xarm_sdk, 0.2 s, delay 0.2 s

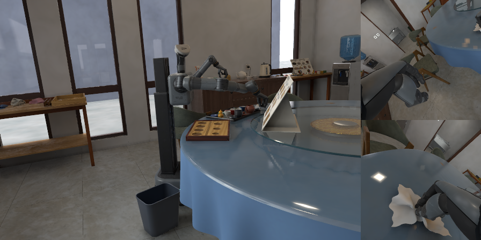R 692 63 777, 0 0 -100, 92 40 0, 0, tips 16 39 124, 24 51 125, 6 49 125, -13 40 59. L 375 554 1000, 0 0 -100, -99 -11 0, 22, tips 17 -28 123, 25 -66 125, 6 -66 124, -13 -40 67. Base. Camera 411 -2116 1212, -18 96 -23, 98 17 -7
right.set_servo_cartesian([691.8, 63.4, 776.9, -179.8, 0.0, 113.3])
right.set_gripper_position(0)
right.move_thumb(16.0, 39.1, 124.4)
right.move_index(23.8, 50.8, 125.0)
right.move_middle(5.6, 48.5, 124.9)
right.move_ring(-13.3, 40.2, 58.8)
left.set_servo_cartesian([374.6, 554.4, 999.5, 179.7, 0.0, -83.5])
left.set_gripper_position(195)
left.move_thumb(17.0, -27.5, 123.5)
left.move_index(25.2, -66.0, 124.7)
left.move_middle(5.6, -66.2, 124.4)
left.move_ring(-13.1, -40.3, 66.6)
base.move(0.0, 0.0, 0.0)

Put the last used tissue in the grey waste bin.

right.set_servo_cartesian([689.5, 54.7, 840.7, -180.6, 0.4, 110.8])
right.move_thumb(23.4, 82.8, 99.4)
right.move_index(21.8, 28.5, 114.1)
right.move_middle(5.6, 28.8, 111.9)
right.move_ring(-13.3, 41.8, 56.8)
left.set_servo_cartesian([375.3, 554.3, 999.2, 179.7, 0.0, -83.5])
left.set_gripper_position(199)
left.move_thumb(16.9, -27.7, 123.5)
left.move_index(25.3, -66.0, 124.7)
left.move_middle(5.6, -66.6, 124.1)
left.move_ring(-13.3, -40.2, 66.7)
